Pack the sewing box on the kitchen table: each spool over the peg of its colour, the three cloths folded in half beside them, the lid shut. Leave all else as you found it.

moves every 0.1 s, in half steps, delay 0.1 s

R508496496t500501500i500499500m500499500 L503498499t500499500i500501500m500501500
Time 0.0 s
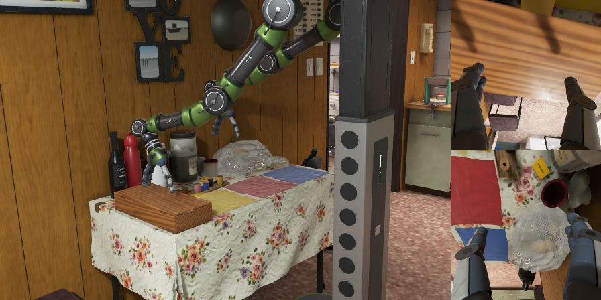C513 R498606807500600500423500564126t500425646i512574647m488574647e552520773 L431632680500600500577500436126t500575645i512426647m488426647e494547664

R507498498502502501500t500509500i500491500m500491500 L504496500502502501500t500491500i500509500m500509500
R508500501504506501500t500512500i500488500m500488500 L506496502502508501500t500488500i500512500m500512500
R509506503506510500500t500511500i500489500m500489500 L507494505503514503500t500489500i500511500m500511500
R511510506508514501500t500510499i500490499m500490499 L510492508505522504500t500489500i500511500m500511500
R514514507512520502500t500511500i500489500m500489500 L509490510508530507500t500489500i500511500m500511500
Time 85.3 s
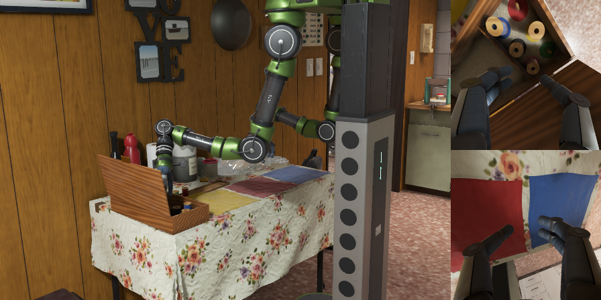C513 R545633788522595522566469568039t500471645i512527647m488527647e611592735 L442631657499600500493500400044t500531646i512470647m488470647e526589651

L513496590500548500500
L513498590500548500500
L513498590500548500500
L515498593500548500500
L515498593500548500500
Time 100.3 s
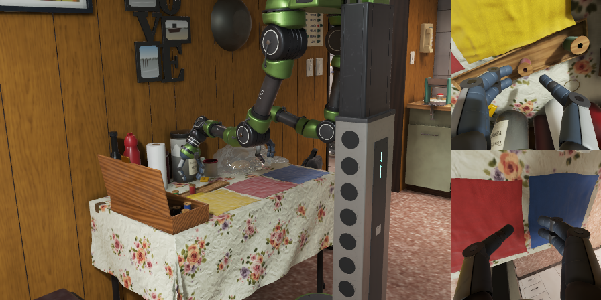C513 R545633788522595522566469568039t500471645i512527647m488527647e612592735 L458642744500600500406500466044t500531645i512470647m488470647e525582679

L501544496
L501544498
L501538498
L501524498
hold
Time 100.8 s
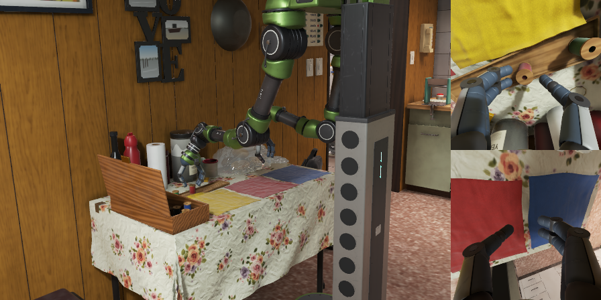C513 R545633788522595522566469568039t500471645i512527647m488527647e612592735 L458650743500600500406500466044t500531645i512470647m488470647e524582680

hold
hold
hold
Lt500495500i500505500m500505500
hold
Lt500495500i500506500m500505500
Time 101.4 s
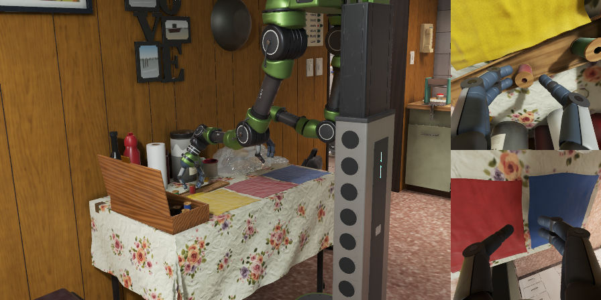C513 R545633788522595522566469568039t500471645i512527647m488527647e612592735 L458651743500600500406500466040t500529645i512472647m488472647e524582680

Lt500495500i500506500m500505500
Lt500495500i500506500m500505500
Lt500495500i500506500m500505500
Lt500495500i500506500m500505500
Lt500495500i500506500m500505500
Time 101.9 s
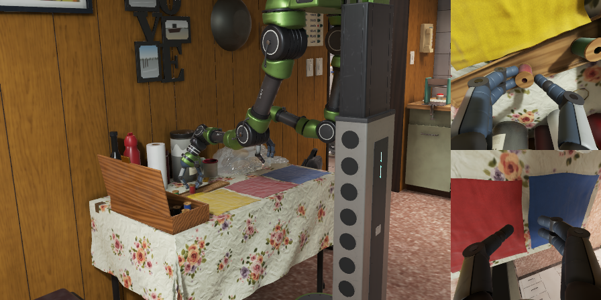C513 R545633788522595522566469568039t500471645i512527647m488527647e612592735 L458651743500600500406500466024t500521646i512481647m488479647e524582680

Lt500499500i500506500m500505500
Lt500497499i500503499m500502499
Lt500493497i500505498m500505498
Lt500488495i500507496m500507497
Lt500488496i500508497
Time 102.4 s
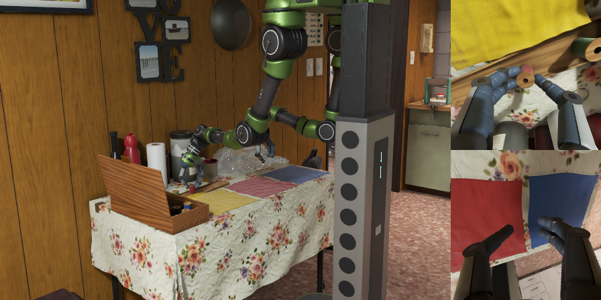C513 R545633788522595522566469568039t500471645i512527647m488527647e612592735 L458651743500600500406500466021t500520645i512483647m488481647e524582680

Lm500508497
Li500509497
Lm500509497
hold
hold
L501484498
